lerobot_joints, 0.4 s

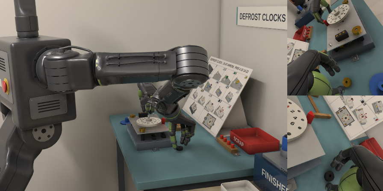R joints 95 42 -123 113 -143 49 -94, 486 -147 27, 1 0 -100, 98 22 1, 35, tips 15 21 124, 23 71 125, 6 71 125, -10 40 61, -22 41 54. L joints 65 26 -49 48 90 -90 -82, 577 194 59, 0 0 -100, 11 99 0, 31, tips 15 -24 124, 24 -70 125, 6 -70 125, -10 -40 66, -22 -39 60. Torso joints 439. Base. Camera -305 -1091 514, 54 80 -24, 82 -57 -3
{"right_j1.pos": 94.9, "right_j2.pos": 42.5, "right_j3.pos": -123.2, "right_j4.pos": 113.3, "right_j5.pos": -143.1, "right_j6.pos": 49.3, "right_j7.pos": -94.4, "right_grip.pos": 36, "right_thumb_x.pos": 14.5, "right_thumb_y.pos": 21.0, "right_thumb_z.pos": 124.3, "right_index_x.pos": 23.1, "right_index_y.pos": 71.1, "right_index_z.pos": 125.0, "right_middle_x.pos": 6.3, "right_middle_y.pos": 70.7, "right_middle_z.pos": 125.2, "right_ring_x.pos": -10.0, "right_ring_y.pos": 40.5, "right_ring_z.pos": 60.7, "right_little_x.pos": -21.9, "right_little_y.pos": 40.5, "right_little_z.pos": 54.1, "left_j1.pos": 64.5, "left_j2.pos": 25.9, "left_j3.pos": -48.7, "left_j4.pos": 48.3, "left_j5.pos": 90.5, "left_j6.pos": -89.5, "left_j7.pos": -82.4, "left_grip.pos": 32, "left_thumb_x.pos": 15.2, "left_thumb_y.pos": -24.1, "left_thumb_z.pos": 124.1, "left_index_x.pos": 24.2, "left_index_y.pos": -69.9, "left_index_z.pos": 125.3, "left_middle_x.pos": 5.8, "left_middle_y.pos": -69.6, "left_middle_z.pos": 125.0, "left_ring_x.pos": -10.0, "left_ring_y.pos": -40.1, "left_ring_z.pos": 66.1, "left_little_x.pos": -21.6, "left_little_y.pos": -38.9, "left_little_z.pos": 59.6, "t1.pos": 438.7, "forward.pos": 0.0, "left.pos": 0.0, "turn_left.pos": 0.0}

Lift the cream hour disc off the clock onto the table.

{"right_j1.pos": 106.9, "right_j2.pos": 43.3, "right_j3.pos": -121.1, "right_j4.pos": 118.6, "right_j5.pos": -128.9, "right_j6.pos": 53.8, "right_j7.pos": -99.4, "right_grip.pos": 31, "right_thumb_x.pos": 14.5, "right_thumb_y.pos": 24.7, "right_thumb_z.pos": 124.3, "right_index_x.pos": 24.1, "right_index_y.pos": 69.1, "right_index_z.pos": 125.0, "right_middle_x.pos": 6.3, "right_middle_y.pos": 69.9, "right_middle_z.pos": 125.7, "right_ring_x.pos": -10.0, "right_ring_y.pos": 40.4, "right_ring_z.pos": 63.4, "right_little_x.pos": -20.7, "right_little_y.pos": 38.9, "right_little_z.pos": 58.8, "left_j1.pos": 64.6, "left_j2.pos": 25.9, "left_j3.pos": -48.7, "left_j4.pos": 48.4, "left_j5.pos": 90.5, "left_j6.pos": -89.6, "left_j7.pos": -82.3, "left_grip.pos": 32, "left_thumb_x.pos": 15.2, "left_thumb_y.pos": -23.7, "left_thumb_z.pos": 124.4, "left_index_x.pos": 24.2, "left_index_y.pos": -70.5, "left_index_z.pos": 125.2, "left_middle_x.pos": 5.7, "left_middle_y.pos": -69.7, "left_middle_z.pos": 125.0, "left_ring_x.pos": -10.0, "left_ring_y.pos": -40.4, "left_ring_z.pos": 65.6, "left_little_x.pos": -21.0, "left_little_y.pos": -39.5, "left_little_z.pos": 58.9, "t1.pos": 438.0, "forward.pos": -0.1, "left.pos": 0.0, "turn_left.pos": 0.0}
